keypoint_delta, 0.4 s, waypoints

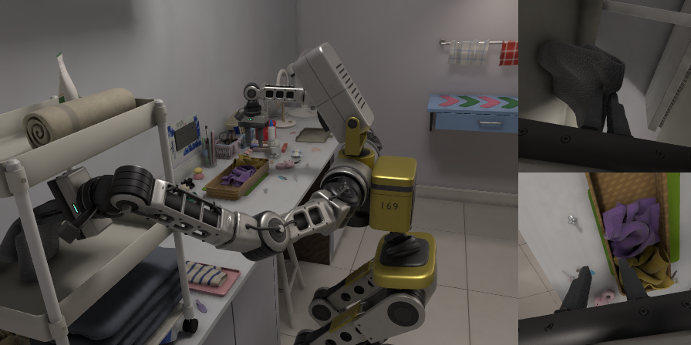R -48 560 1698, 0 100 0, -91 0 42, 40. L -406 347 714, -90 33 29, -31 -95 11, 8. Base. Camera 1492, -2 37 93, 100 6 0

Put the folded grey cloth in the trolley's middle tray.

R500500500 L519492491516546495521534494 B500500500
